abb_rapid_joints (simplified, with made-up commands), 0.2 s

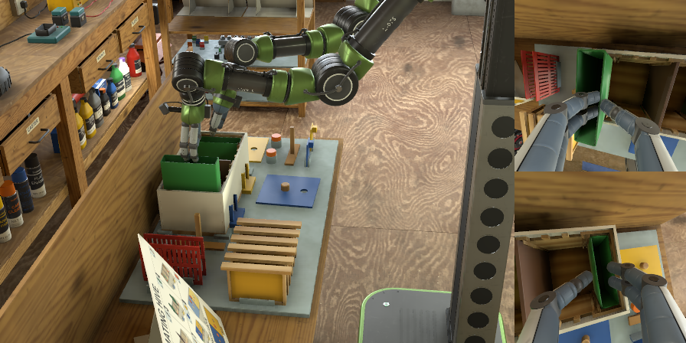R joints -32 33 62 14 -64 114, 656 106 182, 35 -23 -91, -7 -97 22, 20, tips 0 -19 145, 12 18 147, -12 18 146. L joints 15 33 71 30 -106 81, 658 346 222, 8 19 -98, 1 -98 -19, 0, tips 0 7 144, 12 -7 146, -12 -7 146. Torso joints 825. Base. Camera 183 1911 1089, 17 -85 -49, -98 -17 -4
T_ROB_R: MoveAbsJ [-32.3,32.8,62.0,13.6,-64.4,113.7], v10, fine, tool0;
T_ROB_R: g_MoveTo 20.5;
T_ROB_R: Set_thumb [0.0,-19.5,145.2];
T_ROB_R: Set_index [11.5,18.1,146.6];
T_ROB_R: Set_middle [-11.5,18.1,146.3];
T_ROB_L: MoveAbsJ [15.3,32.6,71.3,30.5,-105.5,80.9], v10, fine, tool0;
T_ROB_L: g_MoveTo 0.0;
T_ROB_L: Set_thumb [0.0,7.3,144.1];
T_ROB_L: Set_index [11.5,-7.1,145.7];
T_ROB_L: Set_middle [-11.5,-6.9,145.7];
Set_torso [824.6];
Set_base [0.0,0.0,0.0];

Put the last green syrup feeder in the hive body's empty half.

T_ROB_R: g_MoveTo 20.6;
T_ROB_R: Set_thumb [0.0,-19.6,145.1];
T_ROB_R: Set_index [11.5,18.3,146.6];
T_ROB_R: Set_middle [-11.5,18.2,146.2];
T_ROB_L: MoveAbsJ [14.6,32.1,70.2,29.2,-103.9,80.4], v30, fine, tool0;
T_ROB_L: g_MoveTo 0.1;
T_ROB_L: Set_thumb [0.0,-9.8,135.1];
T_ROB_L: Set_index [11.5,7.0,138.4];
T_ROB_L: Set_middle [-11.5,7.3,138.4];
Set_base [-0.1,-0.1,0.0];
